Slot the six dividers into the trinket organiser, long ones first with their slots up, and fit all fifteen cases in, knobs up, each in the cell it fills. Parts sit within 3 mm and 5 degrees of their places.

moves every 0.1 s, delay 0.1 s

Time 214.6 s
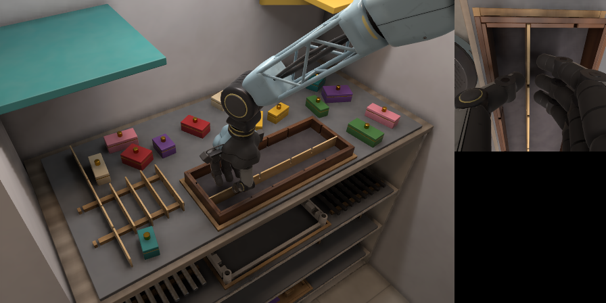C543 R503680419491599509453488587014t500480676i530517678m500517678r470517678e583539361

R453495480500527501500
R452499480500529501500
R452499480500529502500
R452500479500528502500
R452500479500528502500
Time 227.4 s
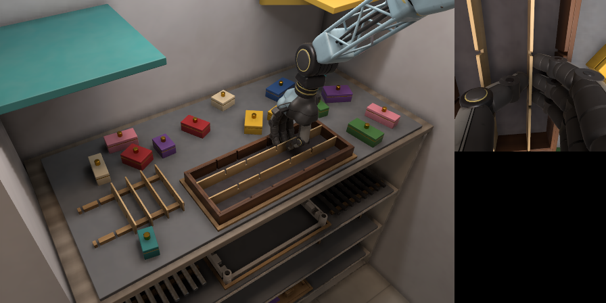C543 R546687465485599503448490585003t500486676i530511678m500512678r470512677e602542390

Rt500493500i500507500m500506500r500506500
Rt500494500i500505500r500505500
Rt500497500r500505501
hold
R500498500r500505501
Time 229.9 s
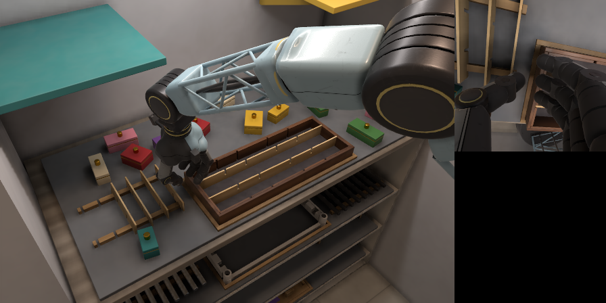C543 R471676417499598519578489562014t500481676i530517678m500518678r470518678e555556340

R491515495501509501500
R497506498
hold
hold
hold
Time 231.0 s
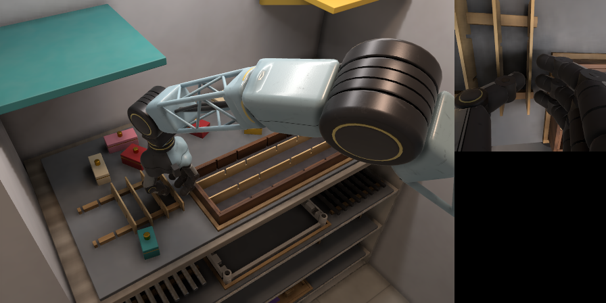C543 R464687420501598518584489553014t500481676i530517678m500518678r470518678e545569342

R499503502500500500500
hold
hold
Ri500499500
Rt500504500i500496500m500497500r500496500
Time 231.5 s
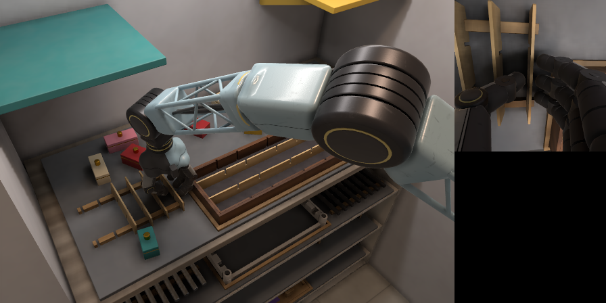C543 R463689422501598518584489553014t500481676i530517678m500518678r470518678e544571343

Ri500495500m500496500
Rt500505500i500495500m500496500r500495500
Rt500505500i500495500m500496500r500495500
Rt500505500i500495500m500496500r500495500
Rt500505500i500495500m500496500r500495500
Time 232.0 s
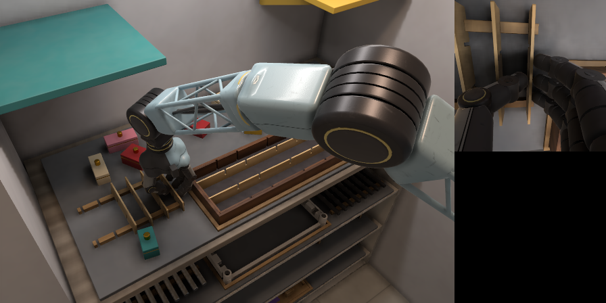C543 R463689422501598518584489553005t500485676i530512678m500514678r470513678e544571343

Rt500499500i500500499m500496500r500499500
Ri500500499m500495500
R501500500t500508497i500495498m500498499r500496498
R503492496t500516493i500491497m500495497r500492497
R507483490t500522490i500488496m500493496r500490496
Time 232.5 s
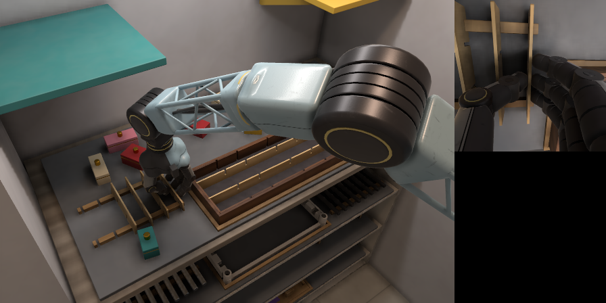C543 R463689422501598518584489553001t500485676i530510678m500510678r470510678e544570343

R514472486t500520491m500492496r500490496
R522467486t500519491
R532470494
R541477504
R546486512
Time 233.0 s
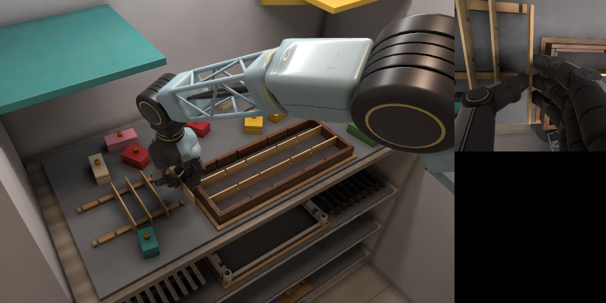C543 R473675416500598519584490553000t500488676i530509678m500510678r470510678e553557337

R548493514
R548499513
R547503512
R540508509
R530512505
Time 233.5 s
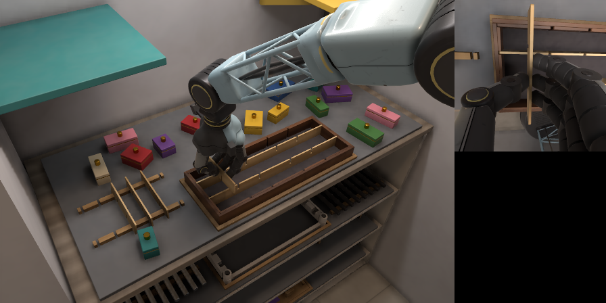C543 R498672423500598518584490553000t500488676i530509678m500510678r470510678e567545339

R516511502
R505507501
R501504500
hold
hold
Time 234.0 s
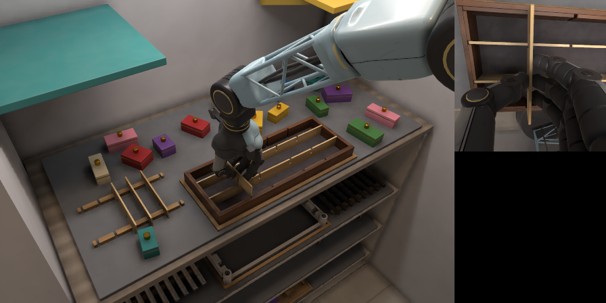C543 R506677424501598518584490553000t500488676i530509678m500510678r470510678e569543340

hold
R500499500503501502500
R500499500506501504500
R501501499507501505500
R501505499505500504500i500488495
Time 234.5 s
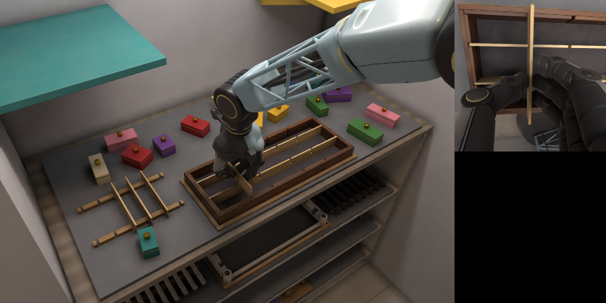C543 R506677424497597524585490552000t500488676i530509678m500510678r470510678e570542338

R501507499503500502500
R501507499
R501504499
hold
hold
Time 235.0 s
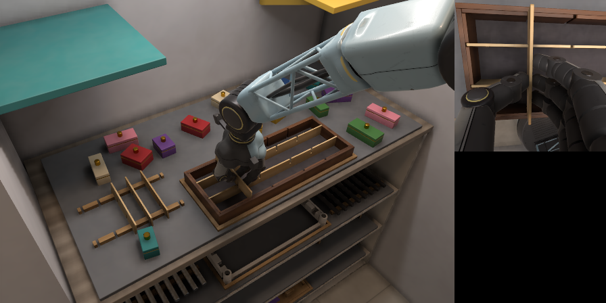C543 R507680424495596527585490551000t500488676i530509678m500510678r470510678e570542335

hold
R501501498499500499500
R502502497498501498500
R501504498496501497500
R500506499495500497500
R500509501494500496500
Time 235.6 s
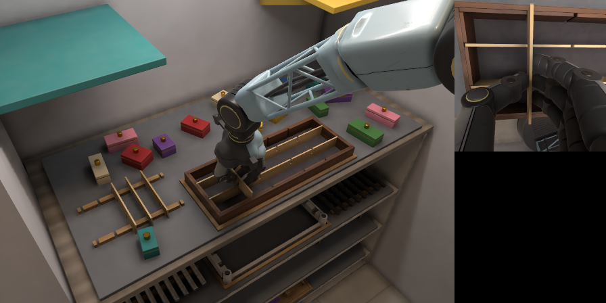C543 R507680424497597525586490550000t500488676i530509678m500510678r470510678e569543337

R500512501495500497500
R500515500497500498500
R500513500
R500510499
R500507499
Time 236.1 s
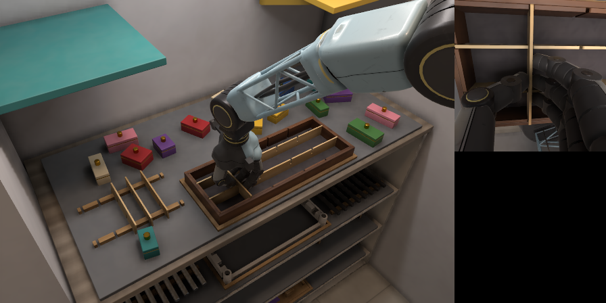C543 R506686424501598519585489551000t500488676i530509678m500510678r470510678e564547341

R500503500
R500502500
hold
Rt500517492i500487494
Rt500513494i500490496m500494498r500492497
Rt500505498i500497499m500498499r500497499
R500501500t500499500i500501500m500501500r500501500
hold
Rt500499500i500501500m500501500r500501500
Rt500499500m500501500r500501500
